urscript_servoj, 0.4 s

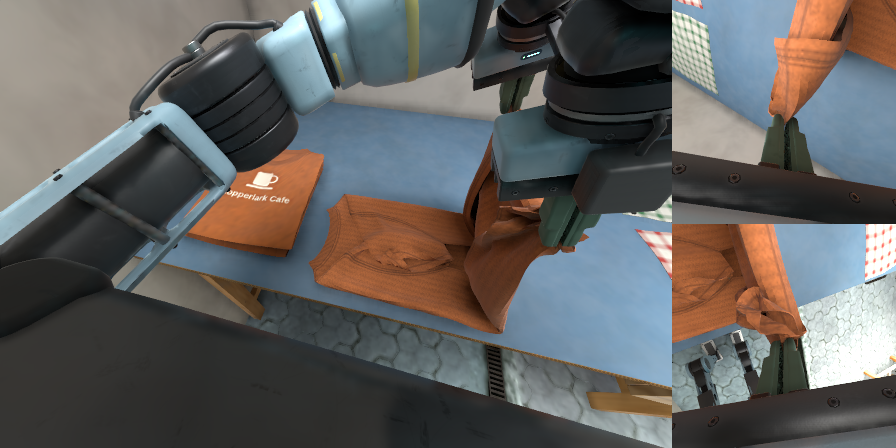R joints 156 27 -96 117 -58 111 87, 367 -157 1076, 0 -42 -91, 0 -91 42, 2. L joints 126 -10 -66 57 69 -81 -110, 620 -160 1076, 41 -38 -83, 0 91 -42, 3. Torso joints 361. Base. Head 14 54. Camera 200 18 1252, 56 14 -81, 25 -97 0
servoj([2.7206, 0.4720, -1.6688, 2.0392, -1.0128, 1.9295, 1.5177]) # right
rq_move(250) # right
servoj([2.2002, -0.1675, -1.1558, 0.9946, 1.2112, -1.4087, -1.9196]) # left
rq_move(248) # left
set_torso([0.361])
set_base([0.000, 0.000, 0.0000])
set_head([0.2501, 0.9506])

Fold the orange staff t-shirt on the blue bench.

servoj([2.7339, 0.4047, -1.6497, 1.9755, -0.9822, 1.9419, 1.5283]) # right
rq_move(255) # right
servoj([2.1984, -0.1053, -1.1427, 1.0739, 1.2118, -1.4316, -1.9004]) # left
rq_move(245) # left
set_head([0.2495, 0.9481])
